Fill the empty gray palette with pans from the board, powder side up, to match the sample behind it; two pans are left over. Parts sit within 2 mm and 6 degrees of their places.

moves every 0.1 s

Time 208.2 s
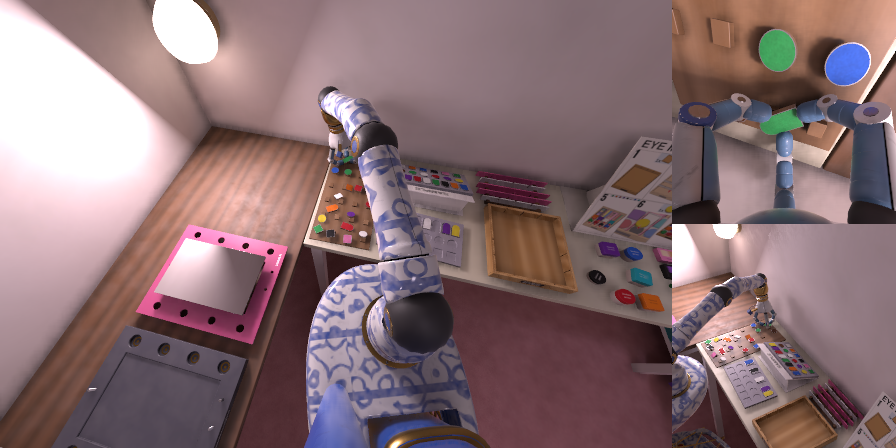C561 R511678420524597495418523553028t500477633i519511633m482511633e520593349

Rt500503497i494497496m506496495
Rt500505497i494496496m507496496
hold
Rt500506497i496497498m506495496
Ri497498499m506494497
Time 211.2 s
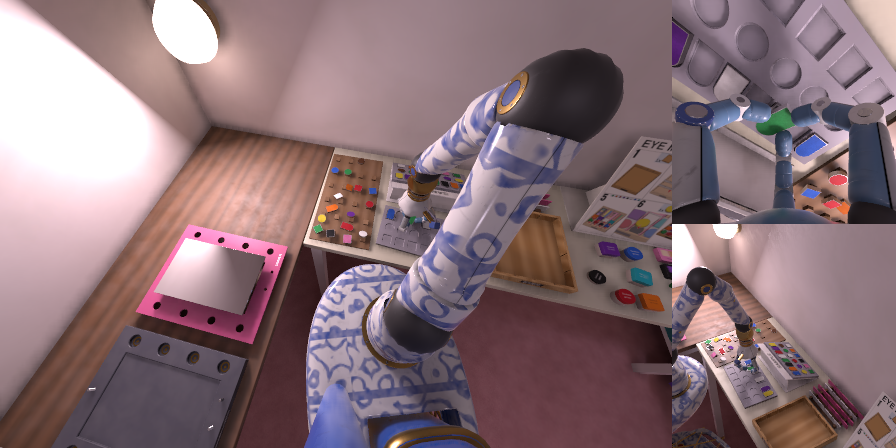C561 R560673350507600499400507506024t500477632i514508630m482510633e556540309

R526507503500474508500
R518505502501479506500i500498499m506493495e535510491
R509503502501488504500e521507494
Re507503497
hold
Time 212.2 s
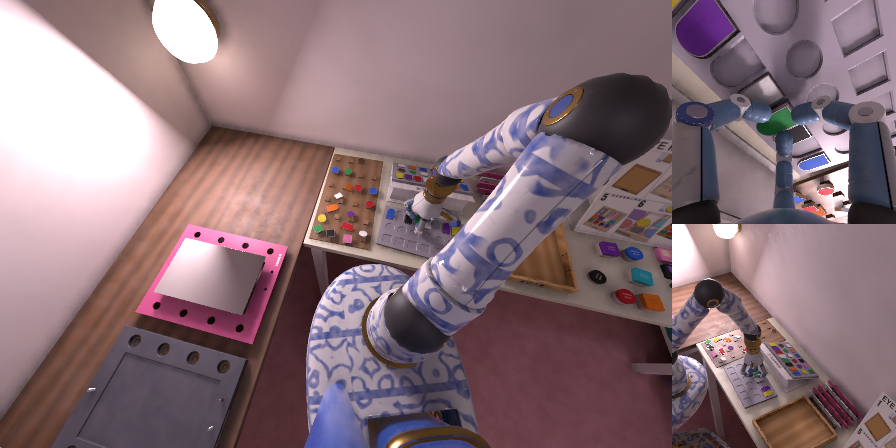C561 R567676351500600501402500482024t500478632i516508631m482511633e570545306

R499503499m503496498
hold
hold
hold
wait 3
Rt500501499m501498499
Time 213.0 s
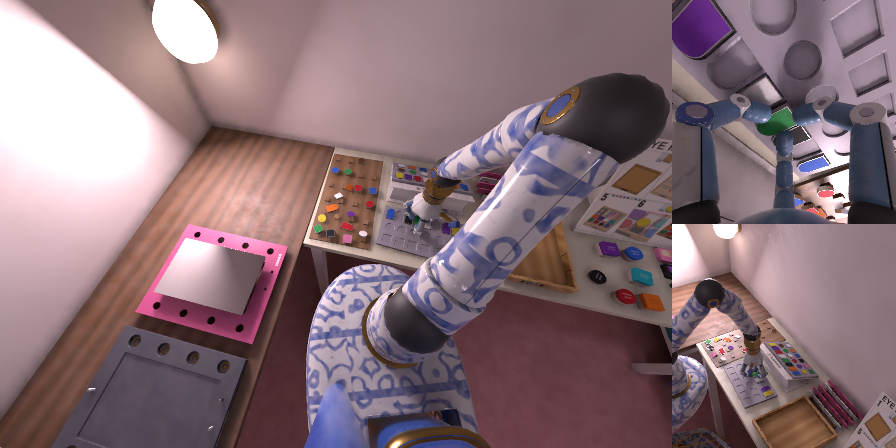C561 R566677351500600501402500482025t500478632i515509631m482511633e570545306

R500499500t500499500m499500500
Ri501501500m499501500
Rt500498500i502501500m498501500
Ri504502501m497502500
Ri504502501
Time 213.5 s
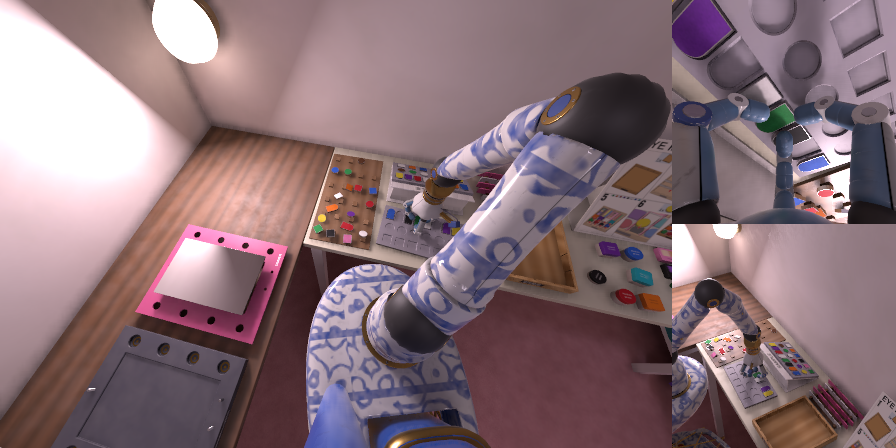C561 R566676351500600501402500482029t500476632i517510631m480512633e570545306

Ri504502502m498501500
R500498500t500498501i504503501m498501500
R500496500
R500493500
R498491500
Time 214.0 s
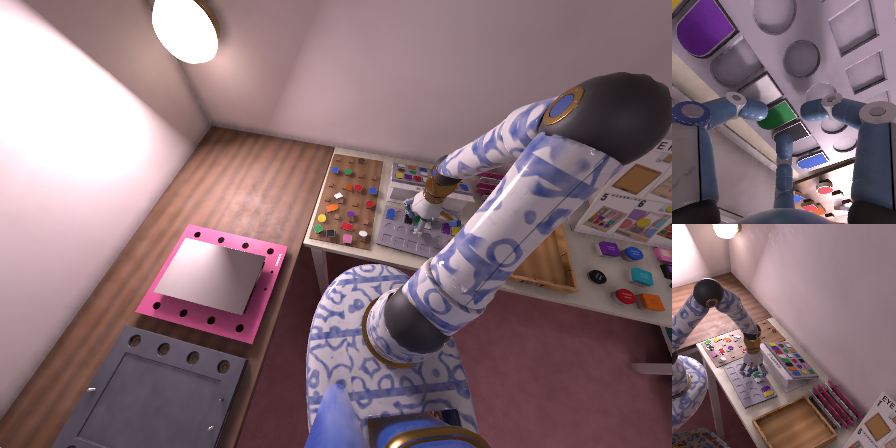C561 R566675351500600501402500482036t500474633i522513632m478513633e569544305

R491493501
R483495502500501500500
R474498503
R465499504500501501500
R456500507500502501500
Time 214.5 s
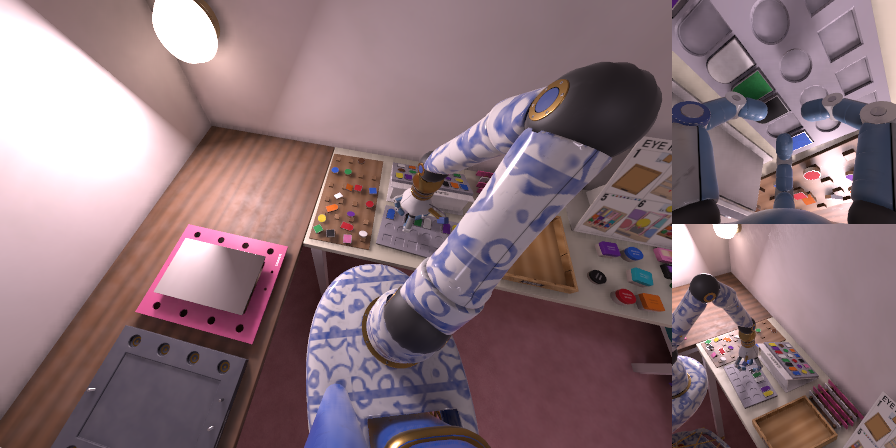C561 R555672352499600501401500484036t500474633i523513632m478513633e563542306

R449500510500502500500
R445500514500502500500
R444500517
R447500522500501500500
R449500529500502500500
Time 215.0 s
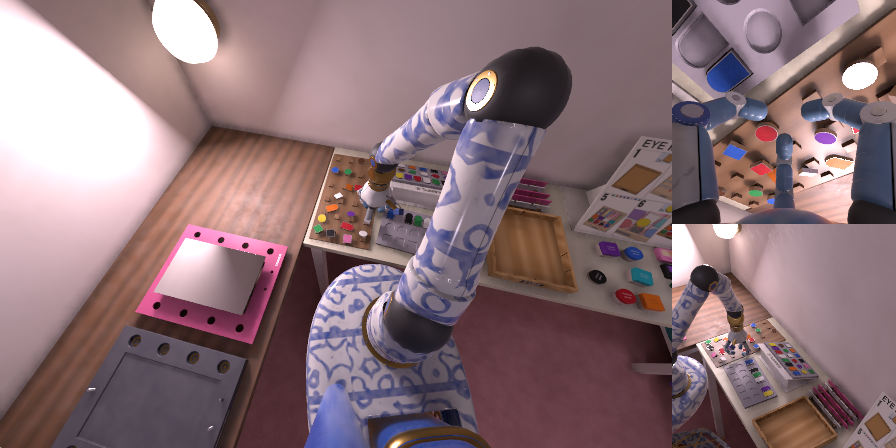C561 R526672360500600501401500487036t500474633i523513632m478513633e548544317

R456500538
R465499546501501501500
R479499553501501501500
R492500557501502501500
R505500559
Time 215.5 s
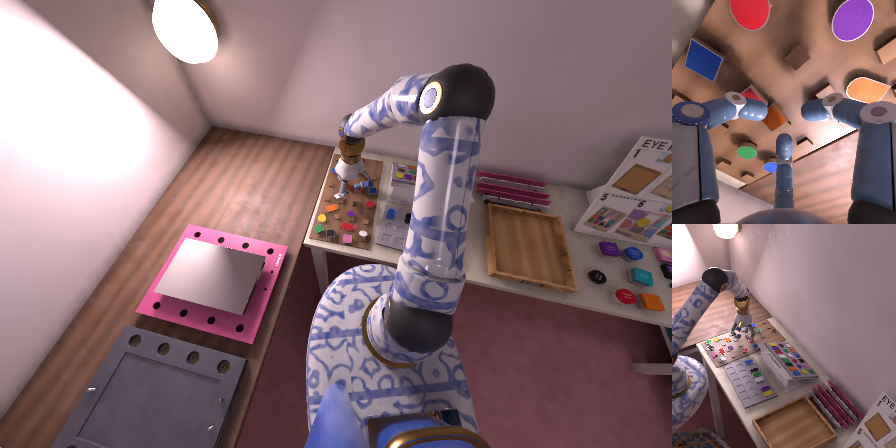C561 R510672386500600500400500490037t500474633i523513632m478513633e542557332

R514500557501501500500
R520500554501502500500
R522501548
R522500540501501500500
R520501533501502500500
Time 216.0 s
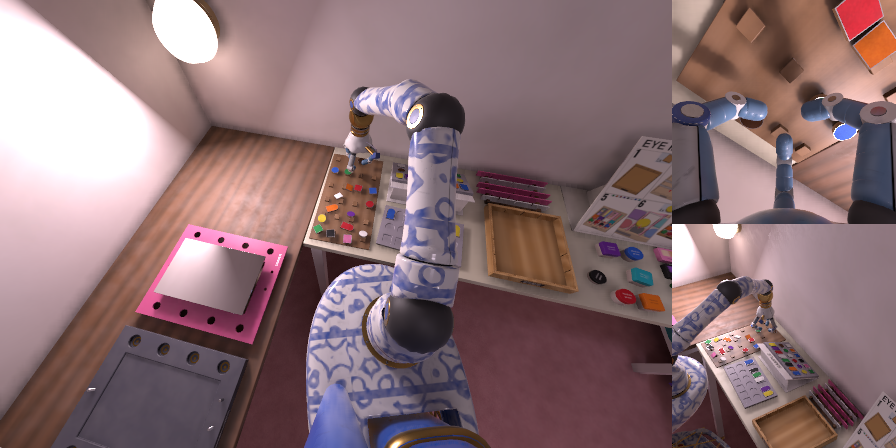C561 R519672413499600499400499493037t500474633i523513632m478513633e543575343

R515501523
R511501516
R506500508
hold
R501500500501501500500
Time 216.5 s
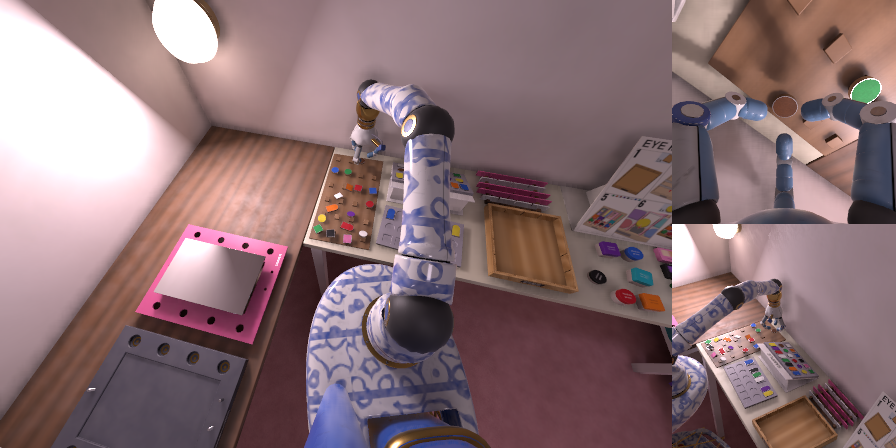C561 R524673420499600500400499494037t500474633i523513632m478513633e543581346

hold
hold
R499506500
R499512500
R499514500
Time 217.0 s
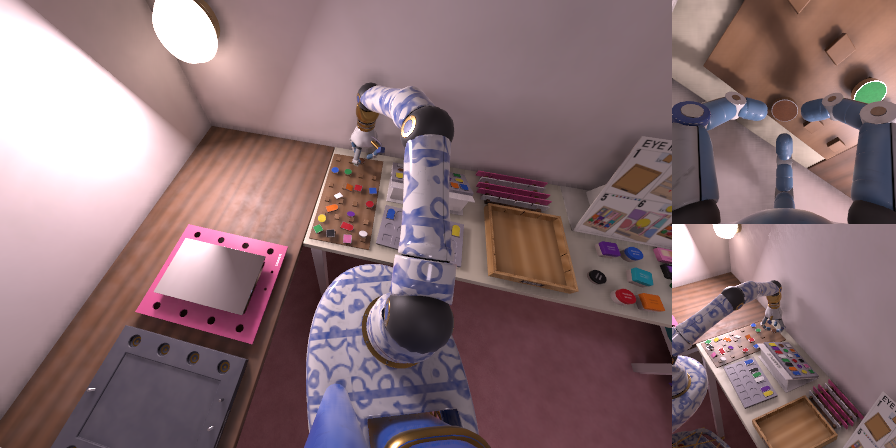C561 R524676420499600501400499495037t500474633i523513632m478513633e543582347

R500510499
R500505500
hold
hold
hold
Rt500507500i496497501m505497500
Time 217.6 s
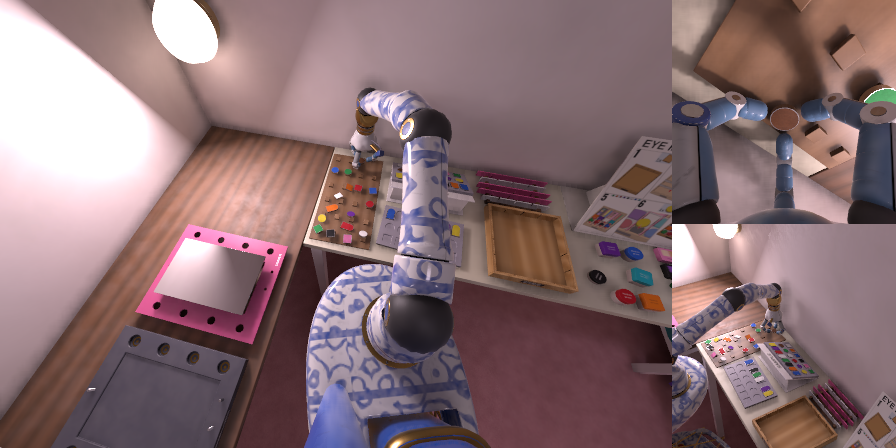C561 R524679420499600501400499495037t500474633i523513632m478513633e543584347

Ri496497501
Ri496497500m505497500
Rt500503499i495497499m505497499
Rt500503500i495497500m505497500
Rt500499499i499499499m501499499
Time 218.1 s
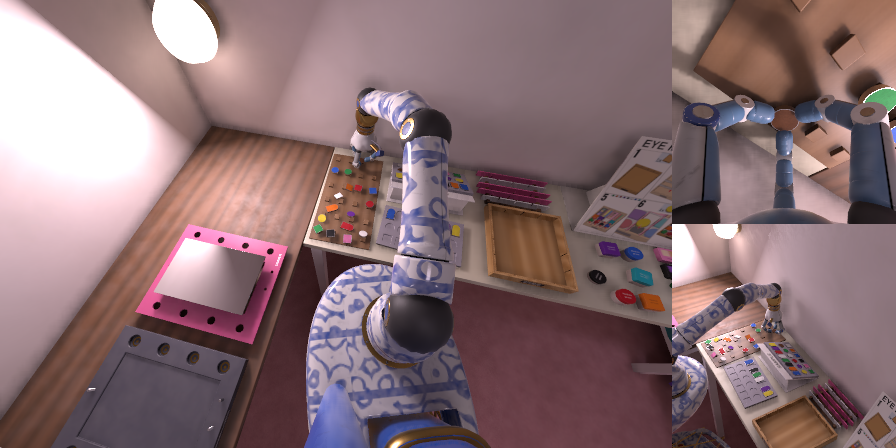C561 R524678420499600501400499495023t500481633i518510633m483510633e543584347

Rt500501498i496498497m503498497
Rt500503497i493497495m506496495
Rt500504497i493496495m507496495
Rt500502499i497498498m503498498
hold
Ri497498498m504498498
Rt500503499i497497498
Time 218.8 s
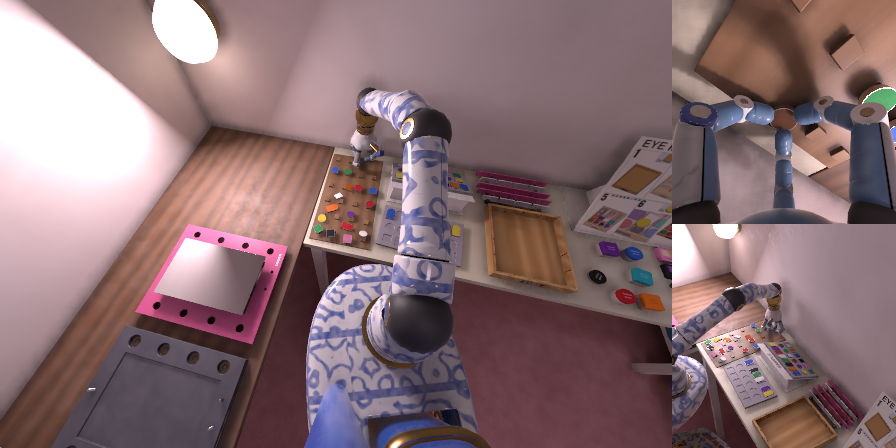C561 R524678420499600501400499495022t500481632i516509632m484509632e543584347

R500497500
R500491499
R499487497t500503498i496497498m505498497
R498487493t500504497i495497497m506497497
R496490486
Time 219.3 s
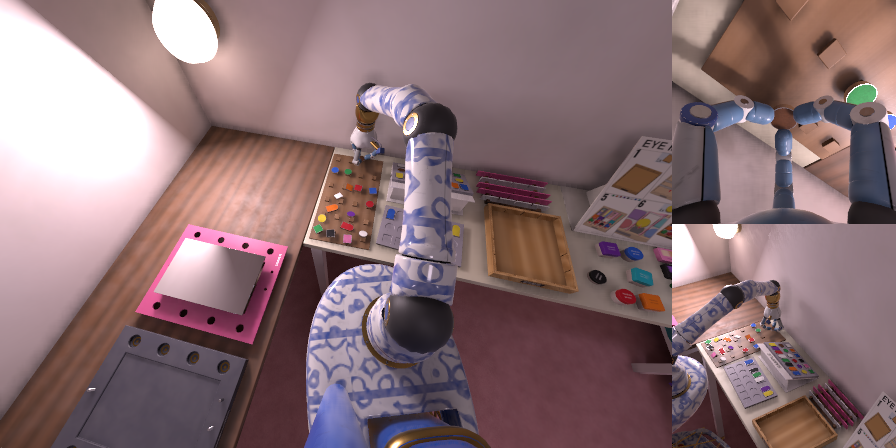C561 R523673418499600501400499495021t500481632i516509632m484509632e544580345

R493494477i495496497
R491497467t500504498
R491499458e506469482
R492499450e505466478
R493499444e502465475
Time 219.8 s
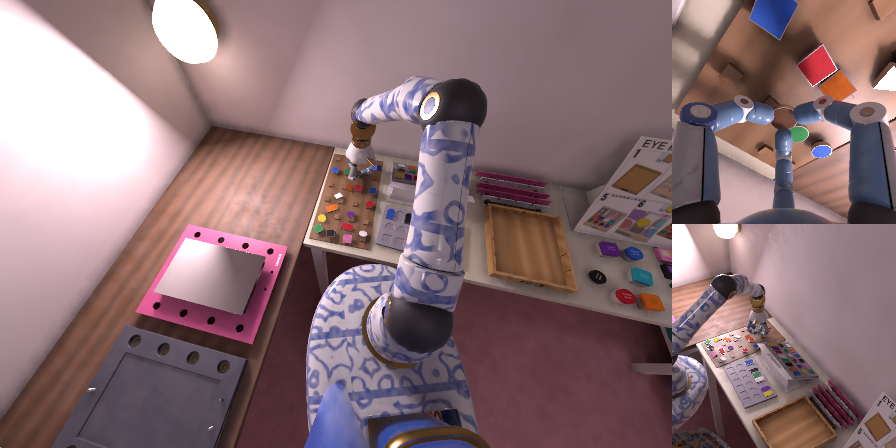C561 R519672396499600502400499495021t500481632i517509632m485508632e546564336

R497499440e502466473
R503500440499500500500e502469472
R510500441e504472471
R518500443
R527499446
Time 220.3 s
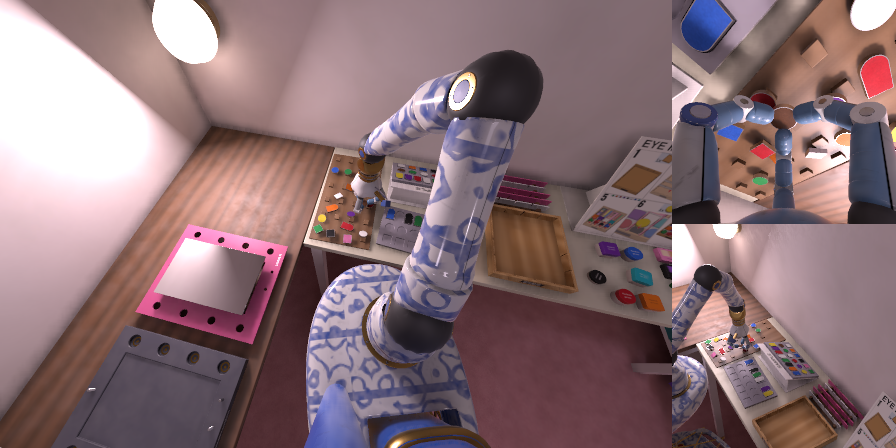C561 R524672364499600502400499495021t500481632i517509632m485508632e547546320

R534499451
R541500456
R547500462
R552500468
R554500473
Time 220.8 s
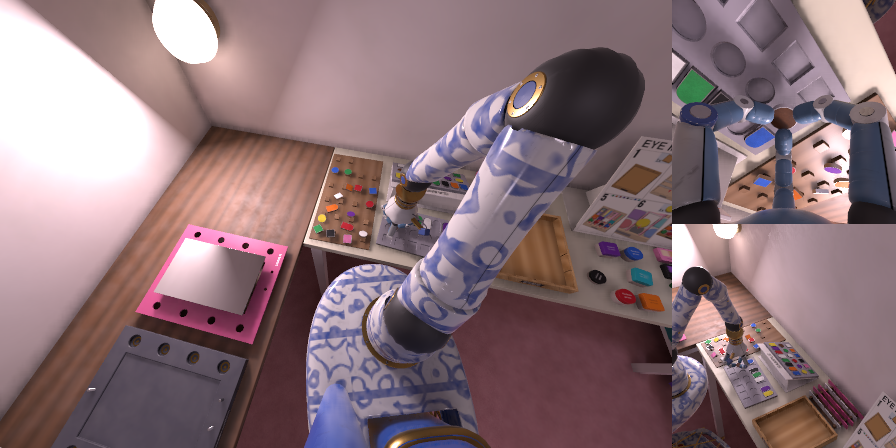C561 R548672343499600502400499495021t500481632i517509632m485508632e556539305

R556500477
R557500480
R557500484
R554501487
R549502490
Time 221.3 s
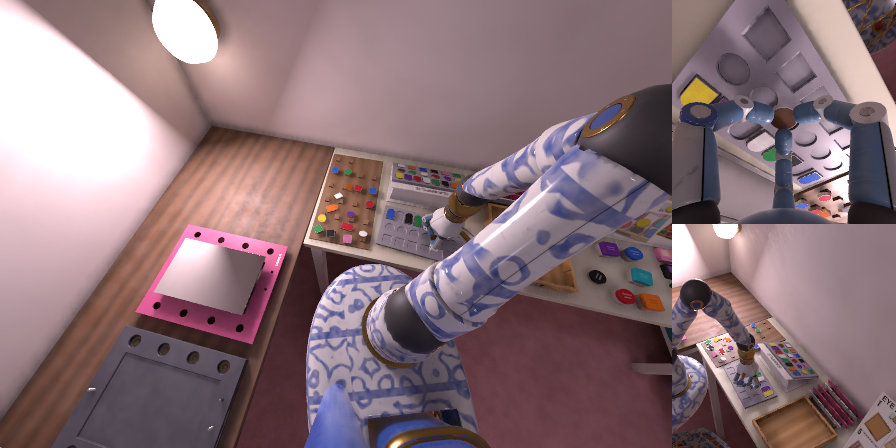C561 R578673334499600501400499495021t500481632i517509632m485508632e570539294

R540504493
R530504495
R521503497
R513501499
R505501500
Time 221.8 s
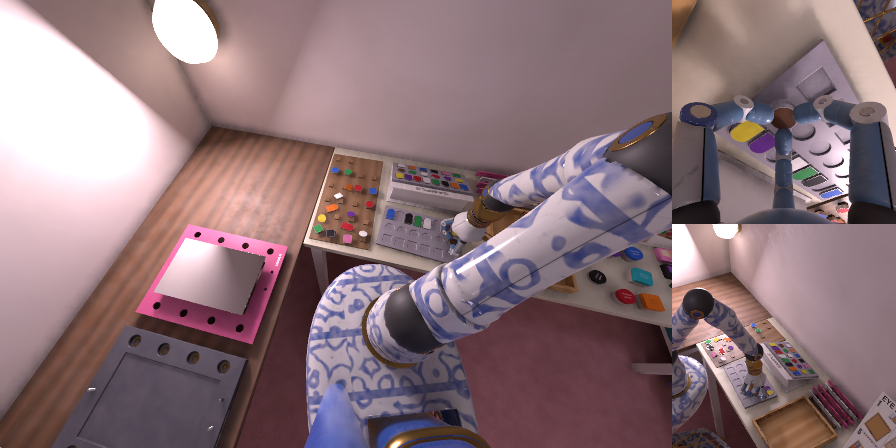C561 R591674332499600501400499495021t500480632i517509632m485508632e578542290

Ri496496497
hold
hold
R500503501
R499506502
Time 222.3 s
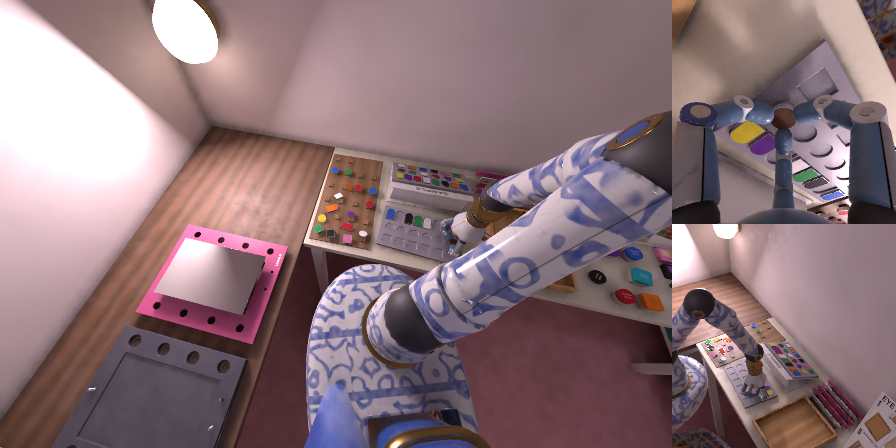C561 R591676332500600501400500495021t500480632i517508632m485508632e578543291

R499507501
R500506500i496496497m505496496
hold
hold
R500501500
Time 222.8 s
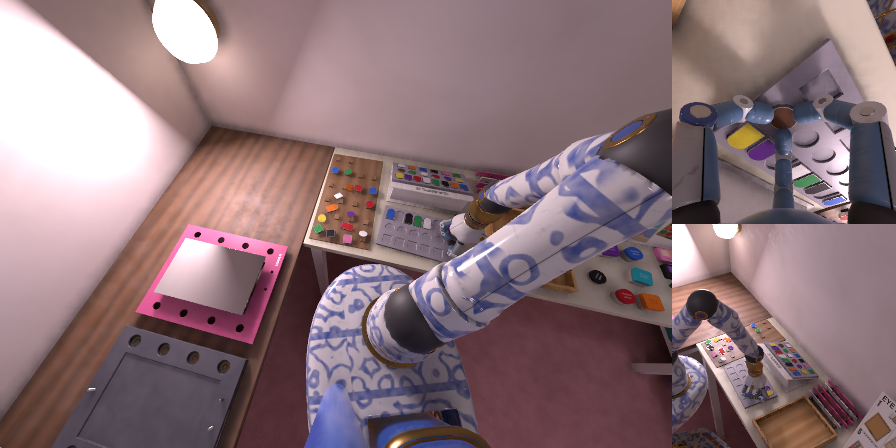C561 R591678333500600501400500495021t500480632i517508632m485508632e579544293

hold
Rt500504498i497497499m504497498
R500500500t500501499i499499499m501499499
Rt500499500i501500500m499500500
R500499500t500498500i501501500m499501500
R500498500t500498500i502501500m498501500
R500494500t500495500i505503500m494504500
R499491500t500495500i505504500m494504500
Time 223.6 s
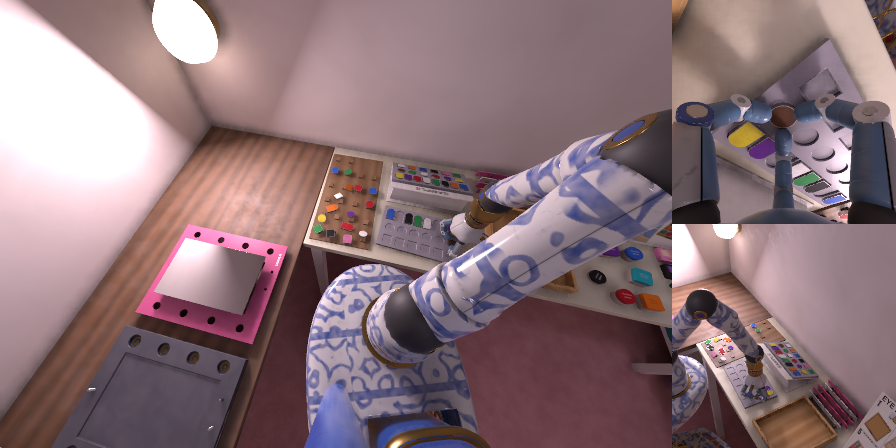C561 R591676333500600501400500495027t500477632i519509632m482509632e579544292

R493490503500502500500i504503501
R486490506500504500500i502502501m497502501
R477493510500506500500
R468497514500507500500
R459500517500507500500i500501500
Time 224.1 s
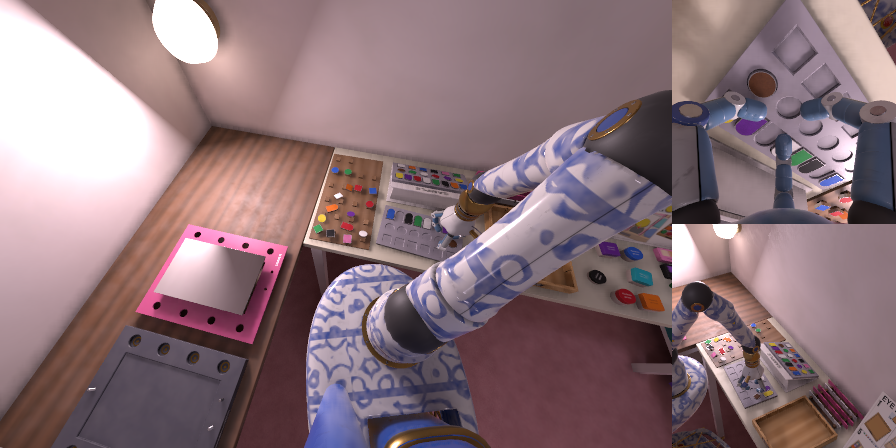C561 R581672337500600501400500503037t500473632i523513632m477513633e572540294

R453500519500507500500
R450500519500507501500
R449500520500507501500
R450500521500507501500
R451500522500507500500
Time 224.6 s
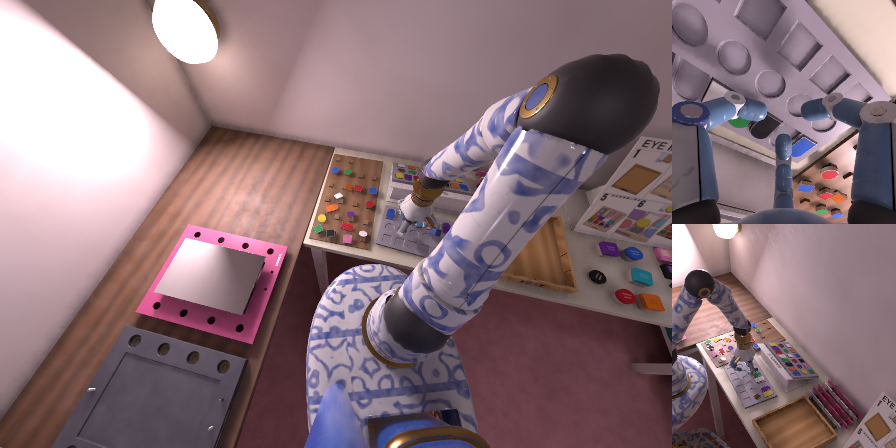C561 R554672347500600501401500517037t500473632i523513632m477513633e559540305

R452500524500507500500
R452500526500507501500
R455500529501507501500
R458500533501507501500
R461499537500507501500
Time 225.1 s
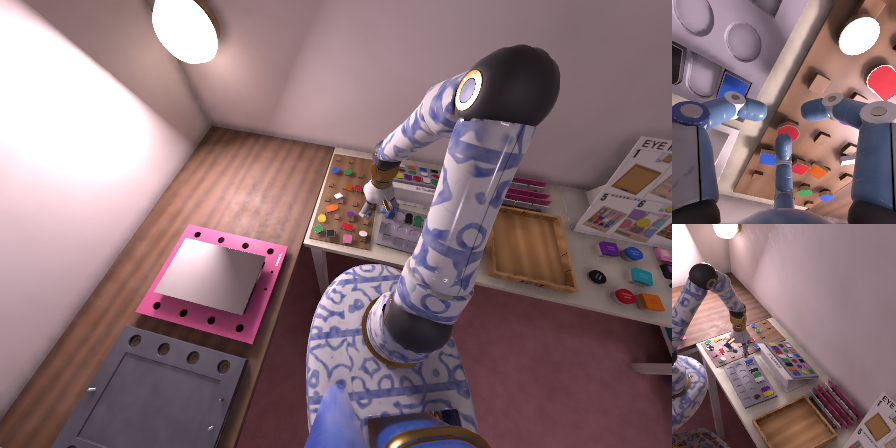C561 R529673362500600501405500530037t500473632i523513632m477513633e546544317

R465499540500507501500
R470500544501507500500
R474500547501507500500
R480500549501507501500
R486499550501507501500
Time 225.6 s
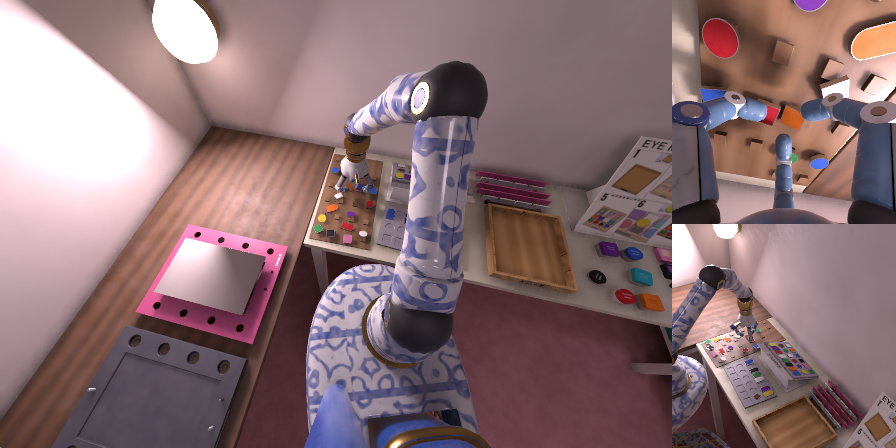C561 R514672387500600500410500543037t500473632i523513632m477513633e538556331

R492499543501507500500
R495499536501506500500
R498499526501505500500
R500499517501505500500
R500499509
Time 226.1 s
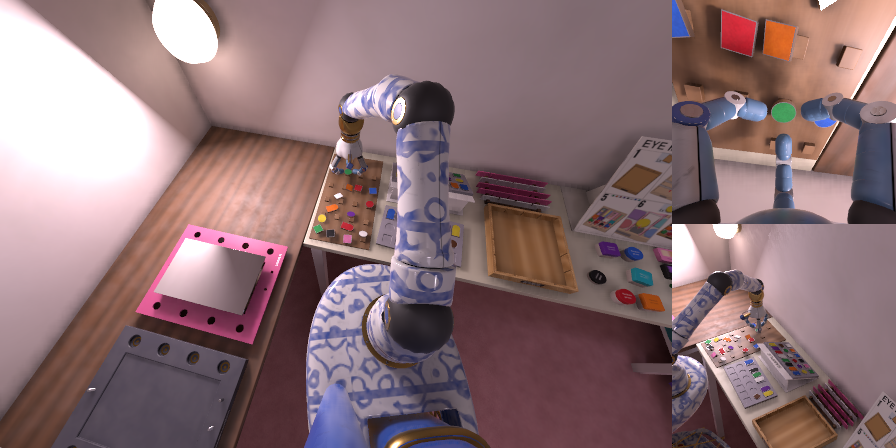C561 R511672404500600500415500553037t500473632i523513632m477513633e535566339

hold
hold
hold
R500506500
R501512499
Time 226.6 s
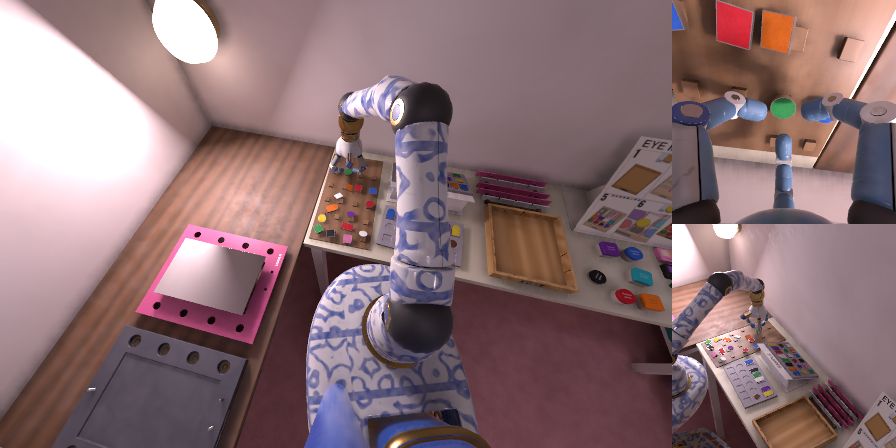C561 R511673405500600500415499553037t500473632i523513632m477513633e535567340

R501512499
R501509499
R500505500
hold
hold
Rt500503500i498499500m503499500
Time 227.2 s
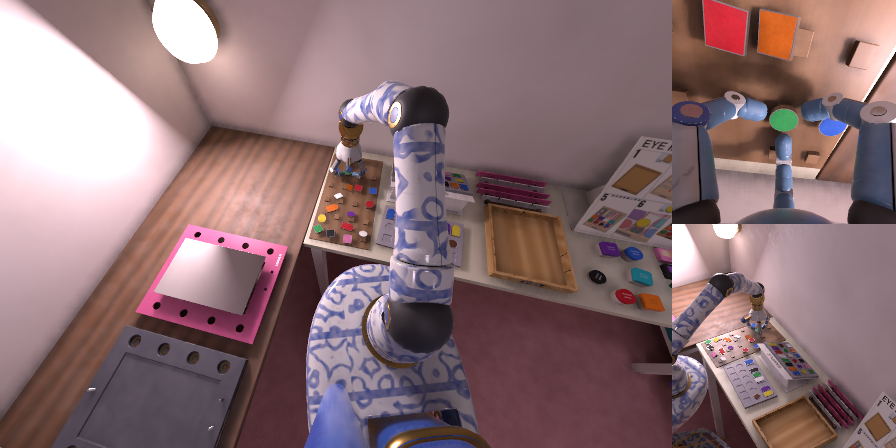C561 R511677405499600500415499553037t500473632i523513632m477513633e535569341

Rt500505500i496498500m505498500
hold
Rt500503500i496497500m505497499
Rt500503501i496497500m504497500
Ri496497500m504497500
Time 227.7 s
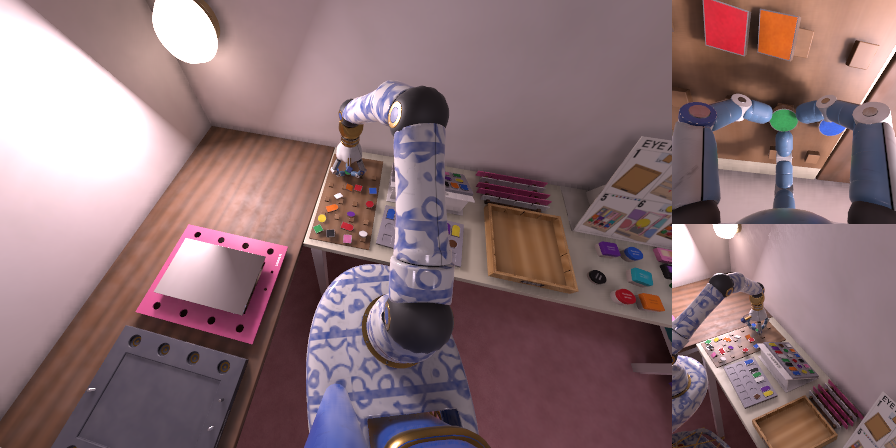C561 R511677405499600500415499553025t500479632i518510633m483510632e535569341

Rt500499500i499500500m501500500
Rt500500498i497499498m503499498
Rt500503497i495497496m505497496
Rt500505497i493496495m507496495
Ri494497497m506497497
Rt500503499i496498498m504498498
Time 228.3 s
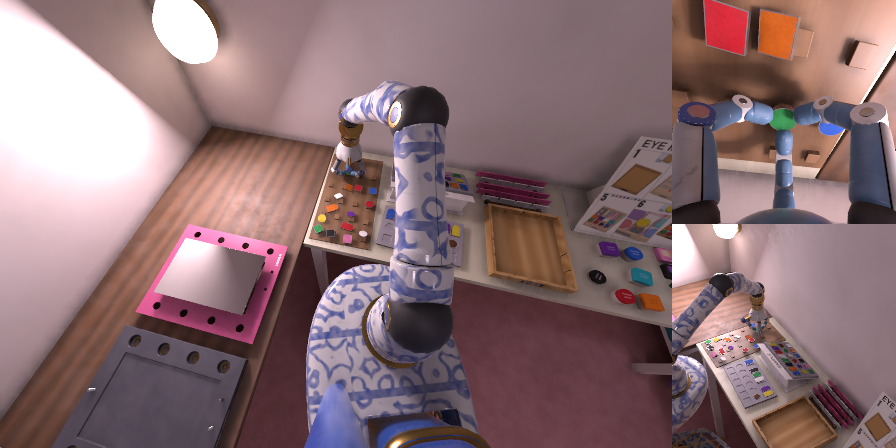C561 R511677405499600500415499553022t500480631i516509631m485509631e535569341

Ri496497498
Rt500504498i495497497m505497497
hold
R500499500
R500494500
R500489499e505494496
R503489494
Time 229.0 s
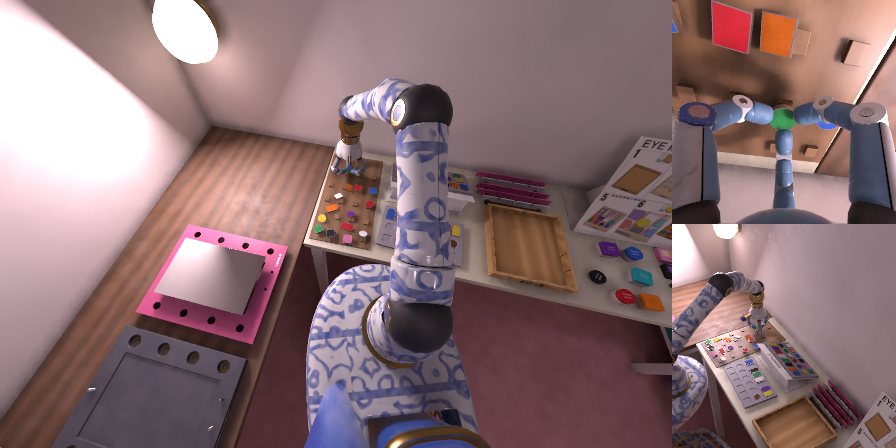C561 R511674404499600501415499553021t500480632i516509632m485509632e535568340

R506493488
R509496480
R512498472500500500500
R516499464
R519499457
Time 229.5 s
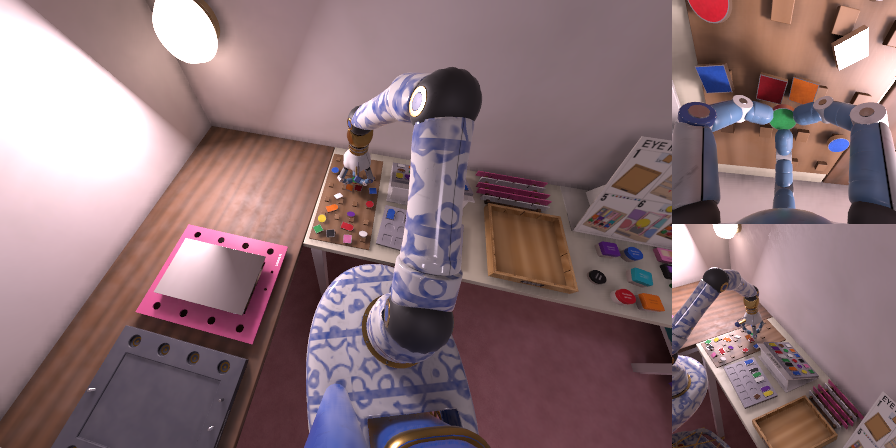C561 R518672389499600501415499553021t500480632i516509632m485509632e540558333

R522499451
R523500447
R525500446i495496497m505496497
R527500447
R531500449
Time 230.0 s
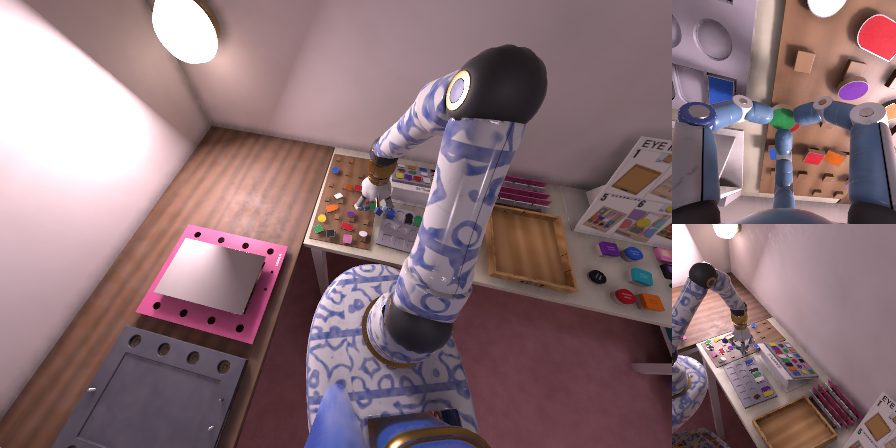C561 R531672361499600502415499553021t500480632i516509632m485508632e545544317

R534500451
R538500456
R543500460
R548500468
R553500474
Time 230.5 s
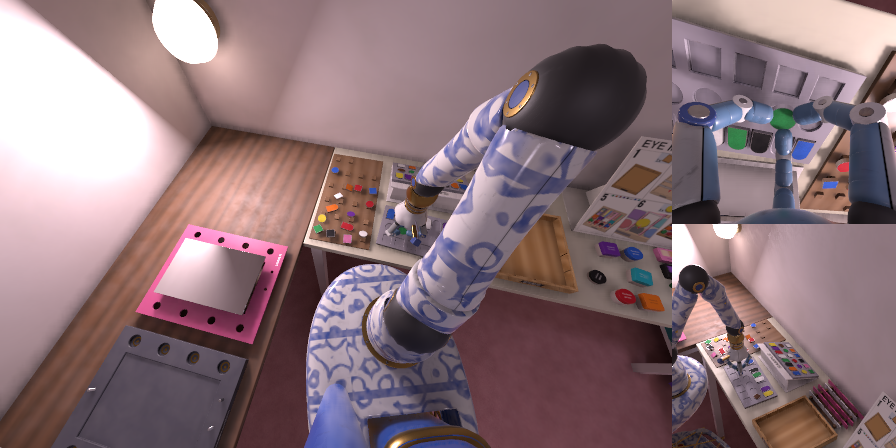C561 R554673340499600502415499553021t500480632i516509632m485508632e554537303

R553500482
R552501489499501500500
R545503495499505500500
R536504498500510499500i496495498
R525504500500511499500
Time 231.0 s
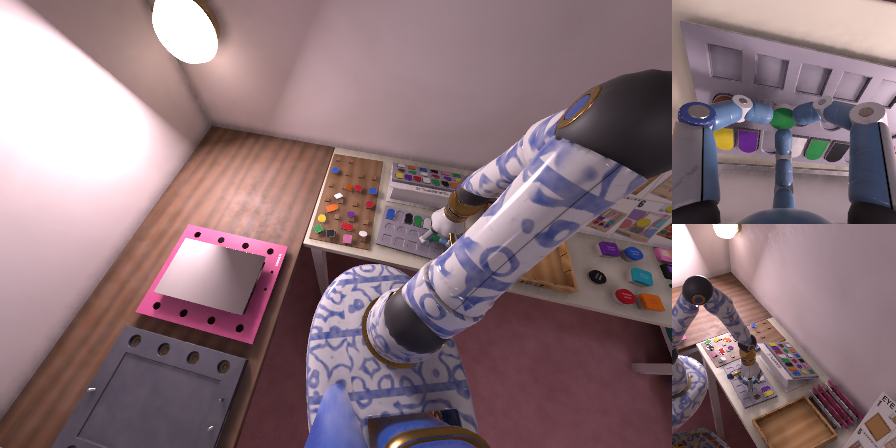C561 R578674335499600501421498561021t500479632i516508632m485508632e567539298

R517502501500511499500
R509501501
hold
hold
R500503500
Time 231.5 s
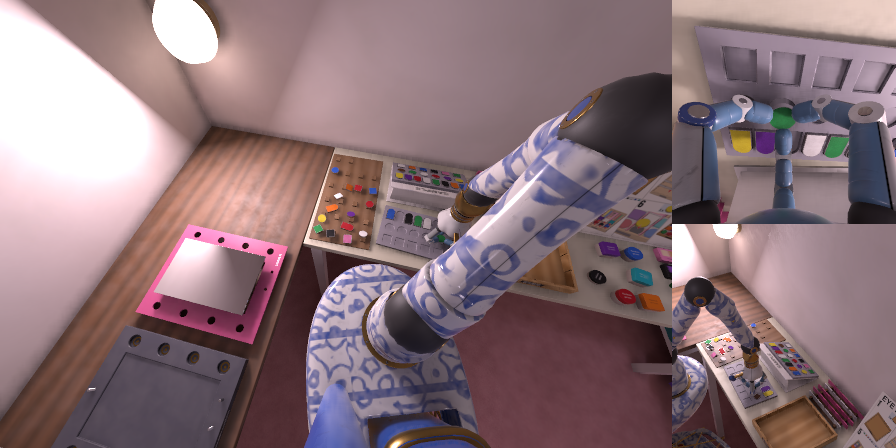C561 R582675336500600501426499567021t500480632i517508632m485508632e569540298

R501507501i495497496
R501507501
R500504500500501500500
R499502500
hold
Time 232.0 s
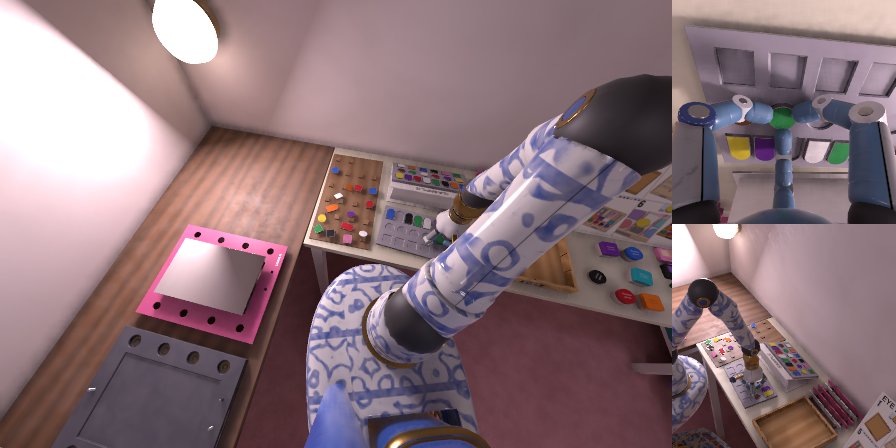C561 R582677336500600501426499568021t500479632i517508632m485508632e570542301

hold
hold
R500499500t500502499i497499499m502498499
Rt500501500i499500500m501500500
Rt500499500i501500500m499501500
Rt500498500i502501500m498501500
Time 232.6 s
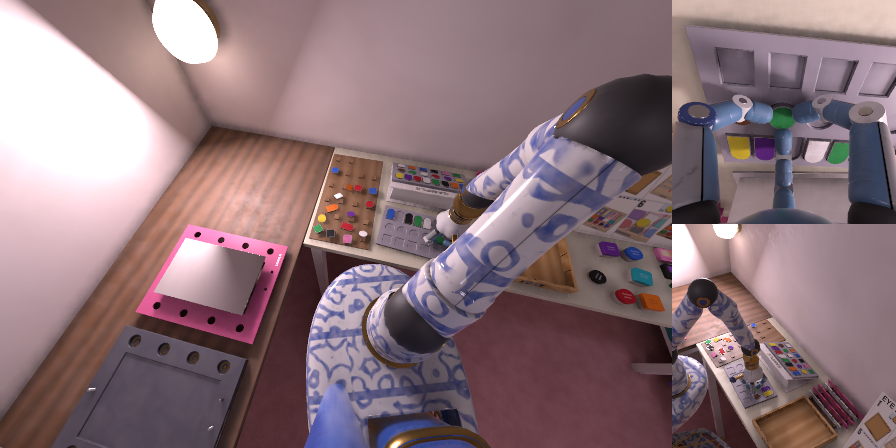C561 R582677336500600501426499568022t500479632i517508632m484508632e570542300

Rt500497500i503501500m497501500
Rt500498500i503503500m496502500
R500499500m497502500
R500498500t500497500i504504500m495504500
R500496500
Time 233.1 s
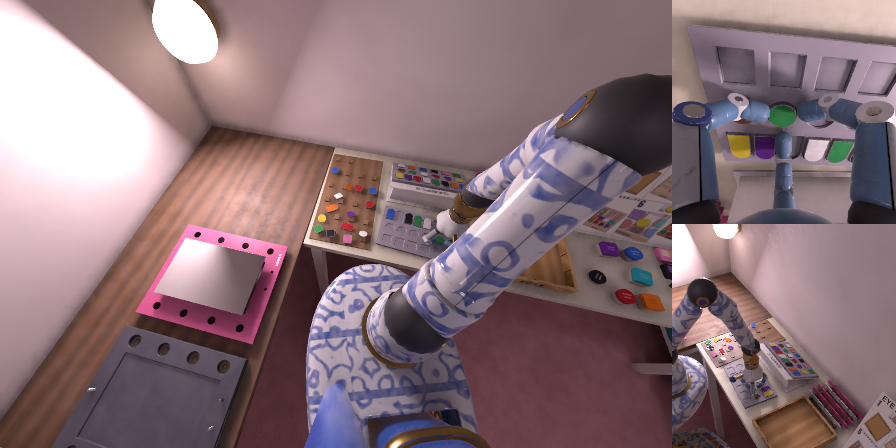C561 R582677336500600501426499568033t500475632i521512632m479512632e569541300

R500493500m497502501
R499491500
R495488500499503500500
R488488501497506501500
R476492503496508501500
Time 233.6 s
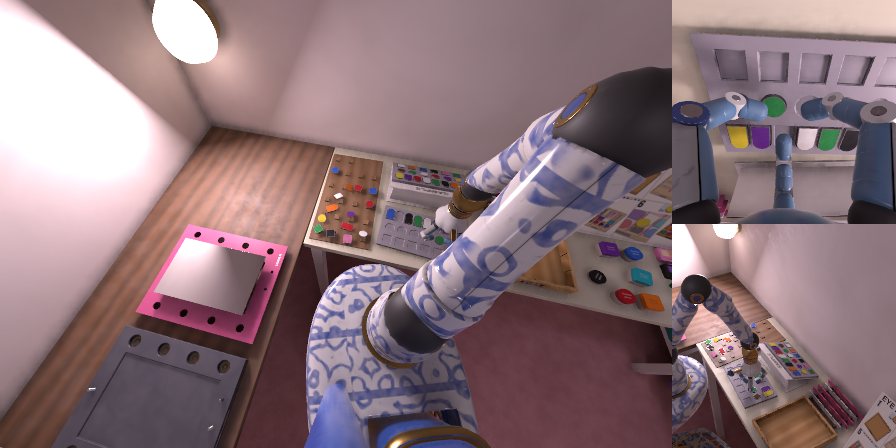C561 R578671336499600498431500572037t500474632i523513632m477513633e566539298

R467496505495510501500
R461498505494511501500
R458500505494511501500
R457500505494511501500
R456500505494511500500
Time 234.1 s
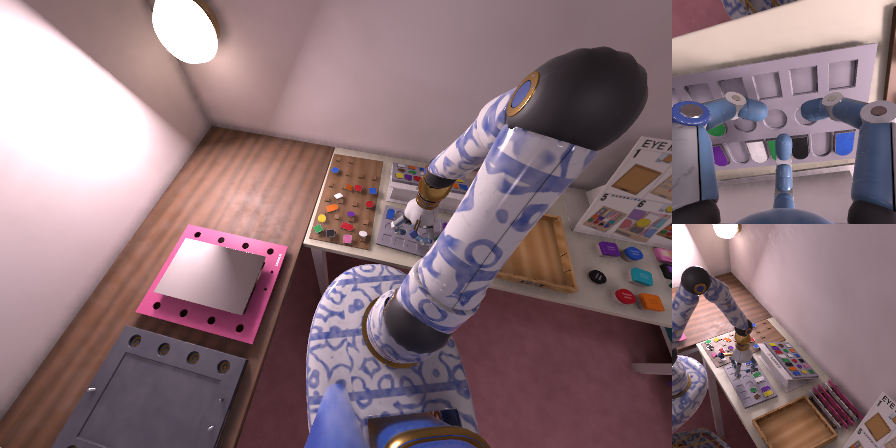C561 R556671338497599488447509584037t500474632i523513632m477513633e555538304

R456500505494511500500
R456500505494511500500
R456500505495511500500
R457501505495511500500
R461501504494510500500e490508515
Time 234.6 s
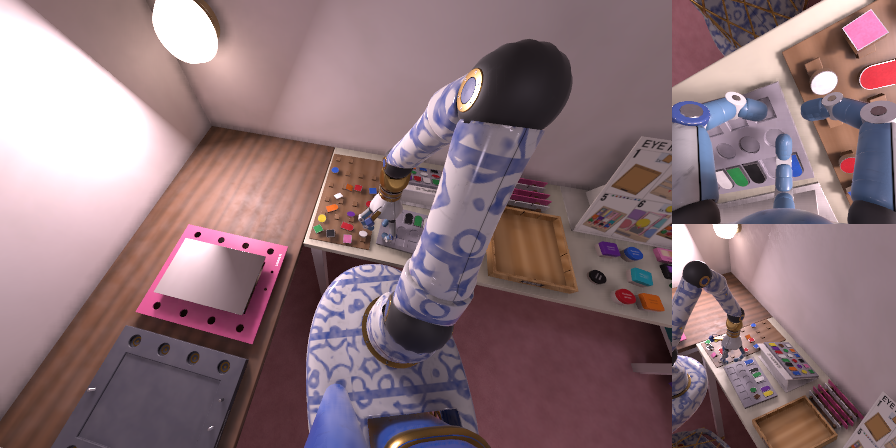C561 R532671341495598478466519592037t500474632i523513632m477513633e545540312

R467501504494510500500
R475501504495509500500
R483501502496507500500
R492500501
hold
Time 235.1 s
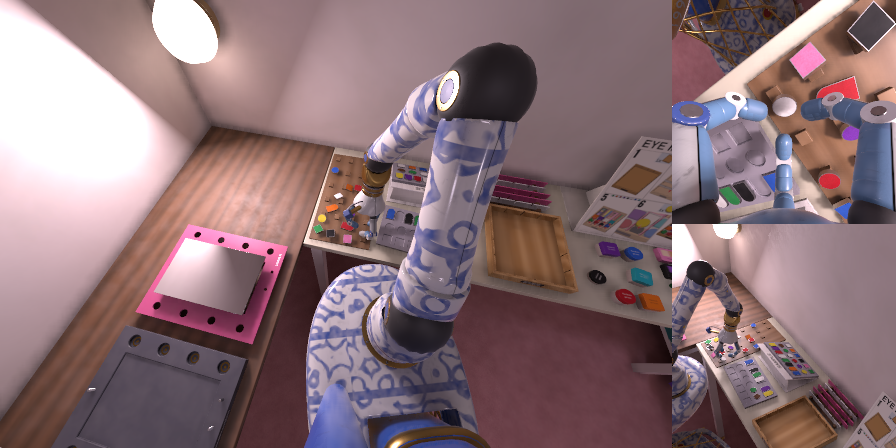C561 R522671342493596472477526594037t500474632i523513632m477513633e542543317

hold
R500500500
R500501500
R500507497501496501500
R500513495502492501500
R500514496501494501500
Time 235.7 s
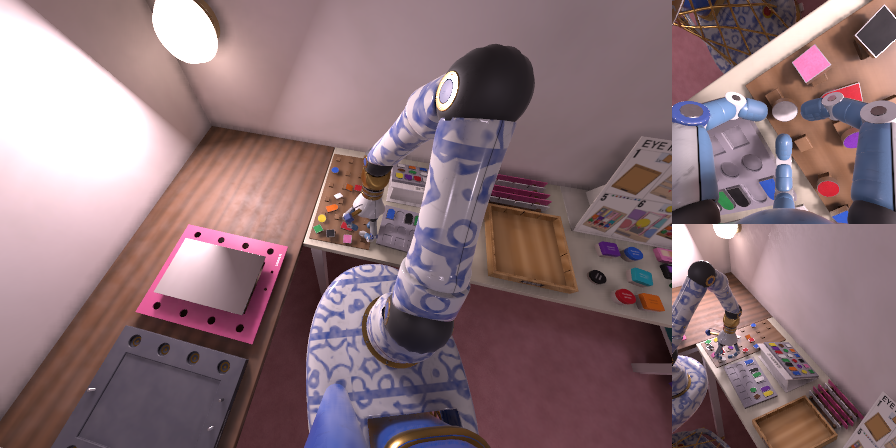C561 R522674341493596473471524593037t500474632i523513632m477513633e542544318

R500512496
R500507498
hold
hold
hold
Rt500506500i496498500m504498500
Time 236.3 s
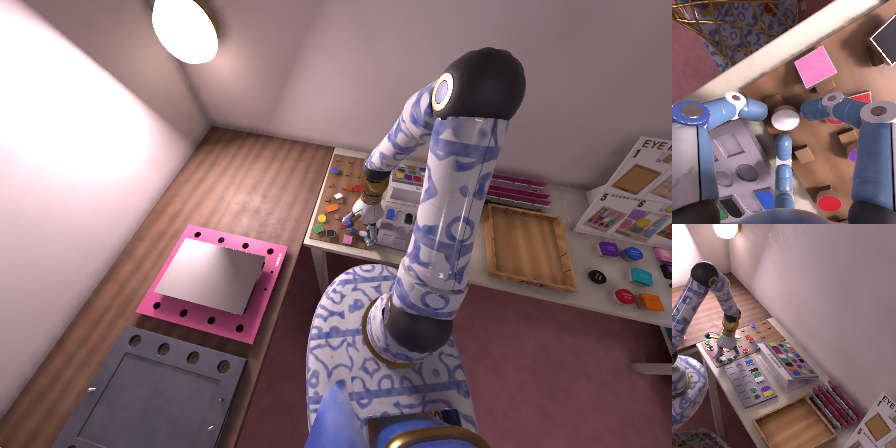C561 R522677340493596473469524592036t500474632i523513632m477513632e542546320

hold
Ri496498500m504498500
Rt500503500i496498500m504498500
Ri496498500m504498500
Rt500502500i496498500m504498500
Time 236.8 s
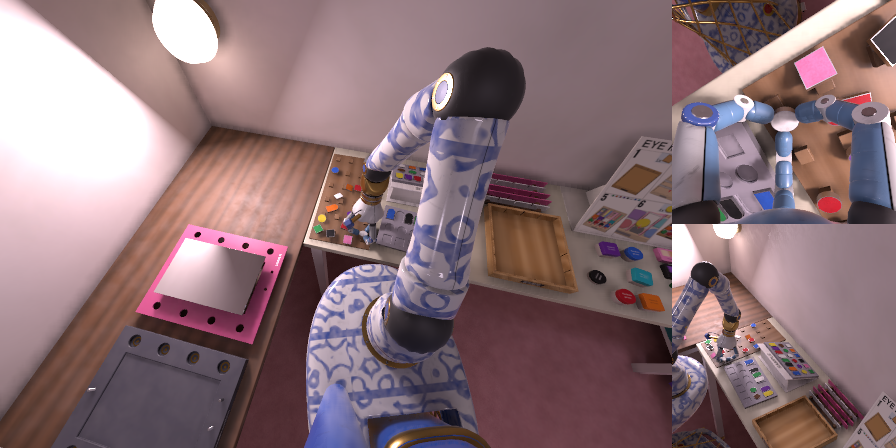C561 R522677340493596473469524592024t500481633i518510633m482510633e542546321

Rt500499500i498499499m502499499
Rt500501498i496498497m504498497
Rt500503497i493496495m507496495
Rt500502499i496498498m504498498
hold
Rt500502499i496498498m504498498
Ri495498497m505498497
